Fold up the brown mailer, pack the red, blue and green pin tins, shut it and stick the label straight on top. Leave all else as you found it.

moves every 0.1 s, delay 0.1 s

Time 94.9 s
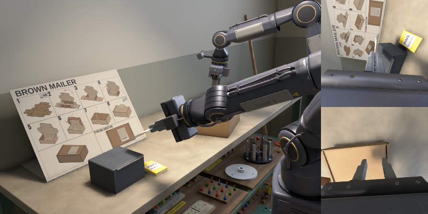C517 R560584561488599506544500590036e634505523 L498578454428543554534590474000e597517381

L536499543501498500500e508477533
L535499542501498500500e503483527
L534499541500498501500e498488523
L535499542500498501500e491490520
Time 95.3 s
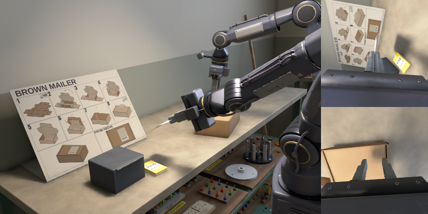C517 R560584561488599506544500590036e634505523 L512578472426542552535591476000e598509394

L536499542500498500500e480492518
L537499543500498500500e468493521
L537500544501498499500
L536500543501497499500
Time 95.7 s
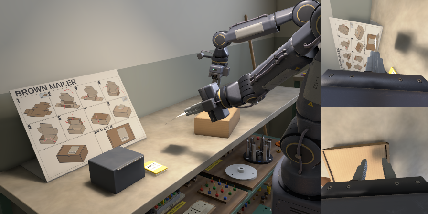C517 R560584561488599506544500590036e634505523 L528578492423542548536591477000e586505403

L535500543500497500500
L535500543500497501500
L536500543500497500500
L537500542501497500500
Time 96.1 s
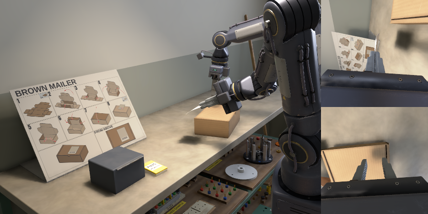C517 R560584561488599506544500590036e634504523 L540579508422543545537591478000e570504426

L536499542501497500500
L535500543500497501500
L535501543500498501500
L535502541500498500500
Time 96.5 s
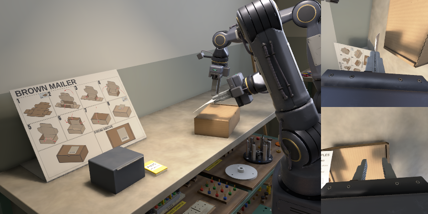C517 R560584561488599506544500590036e634504523 L555579526419542541537591480000e567508453

L535506542501498500500
L534511541500498500500
L523509528
L510503511
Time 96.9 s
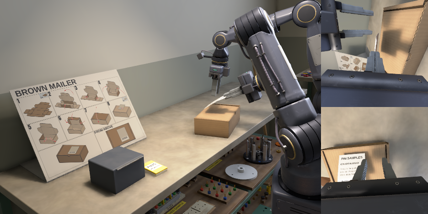C517 R560584561488599506544500590036e634504523 L569582543418543539538590481000e573514473

L501500500501500500500
hold
hold
hold
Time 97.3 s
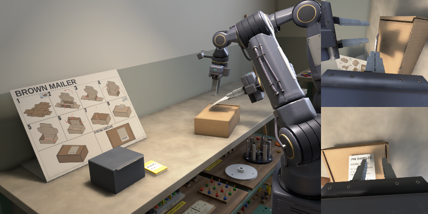C517 R560584561488599506544500590036e635504523 L570583545418542539538591482000e574515474

hold
L500499498
hold
L500499498
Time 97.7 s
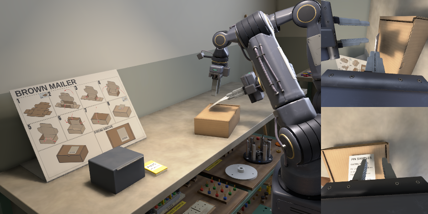C517 R560584561488599506544500590036e635504523 L570583544418542539538591482000e574514474

hold
hold
R492505485500499500500 L499506499
R485512472 L498513499
R486518473 L499518498
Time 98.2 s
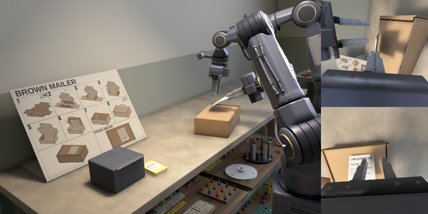C517 R557586555488599506543500590036e632505521 L569585544418542539538591482000e573515475

R493521485 L502518498
R498522494 L504517498
R500520498e491504497 L505517497
R501516499 L504510498
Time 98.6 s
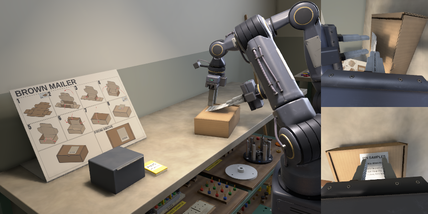C517 R555594552488599506543500590036e628506520 L570592544418542539538591482000e574518479

R501511499 L502503499500500500510
R501506499
R501506499
hold
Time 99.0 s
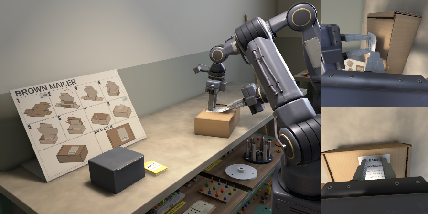C517 R555597552488599506543500590036e627507519 L570594544418542539538591482010e574519480

L502498498
L509496495
R501504499 L516493489500500500540
R502499498 L516486474
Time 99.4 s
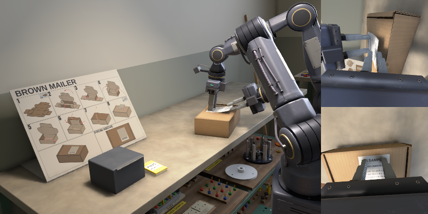C517 R555597552488599506543500590036e627507519 L573593542418542539538591482017e576518480

R506493497 L510481460
R515493492 L500484450
R523496488 L490486448
R519507490 L483489448
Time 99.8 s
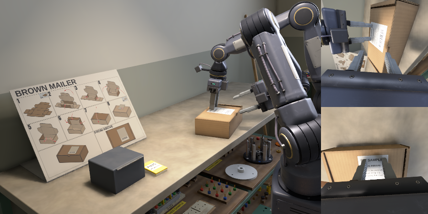C517 R559595550488599506543500590036e633504519 L575587526418542539538591482050e576510465

R509512495 L483491452
R504503497 L488495468
R507493496 L496499487
R515492493
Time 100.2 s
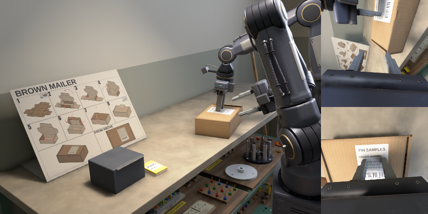C517 R563597547488599506543500590036e636504519 L570584510418542539538591482050e574506452

R523496489
R519507490 L501499499
R509515495
R503513498
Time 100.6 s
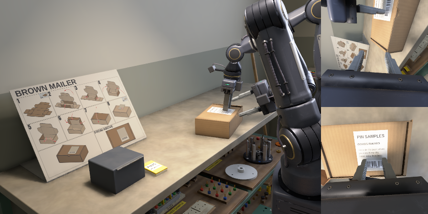C517 R570597544487599506543500590036e642502519 L570584510418542539538591482050e574505452

hold
R502509499
hold
hold
hold
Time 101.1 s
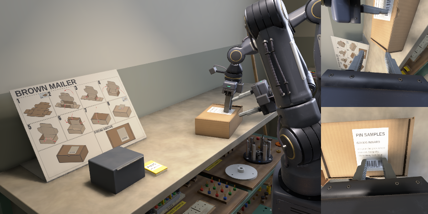C517 R570597544487599506543500590036e642502519 L570584510418542539538591482050e574506452

hold
L500499501
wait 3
R502491499
R504474502500500500524
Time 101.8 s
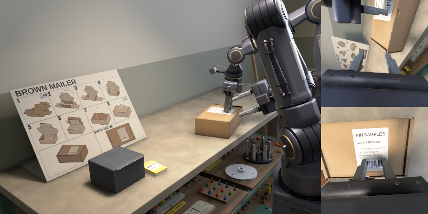C517 R570597544488599506543500590036e643502519 L570584511418543539538591482050e574506452

R509465511
R517468520
R523475527e522498509
R525478530
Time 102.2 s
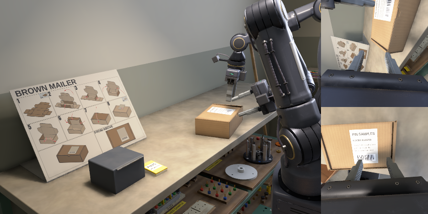C517 R576584552487599506543500590060e653501523 L570584511418543539538591482050e574506452

R526481530 L501500499
R524482529
R516488519
R506496506
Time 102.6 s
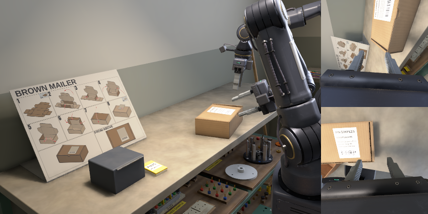C517 R585577563487599506543501590060e661501527 L570584511418542539538591482050e574505452

hold
hold
hold
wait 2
R499499498
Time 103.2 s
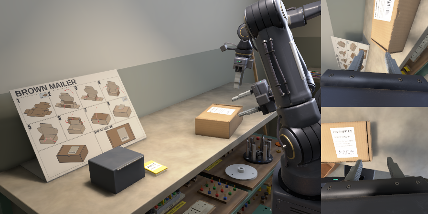C517 R585577564487599506543500590060e661501527 L570584511418543539538591482050e574505452

hold
hold
hold
hold
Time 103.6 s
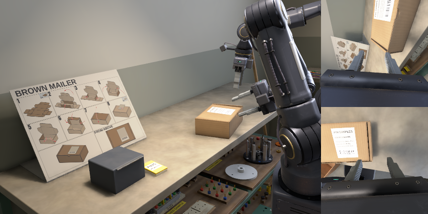C517 R584577563487599506543500590060e661501527 L570584511418543539538591482050e574506452

hold
hold
hold
hold
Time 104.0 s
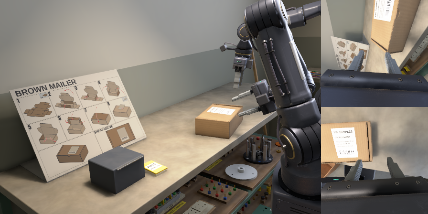C517 R584577563487599506543500590060e661501527 L570584511418543539538591482050e574506452

hold
hold
hold
hold
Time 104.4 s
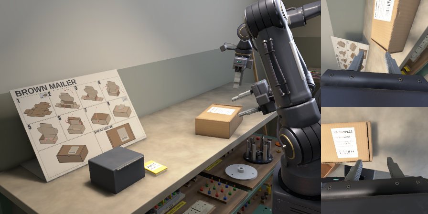C517 R584577563487599506543500590060e661501527 L570584511418543539538591482050e574506452

done
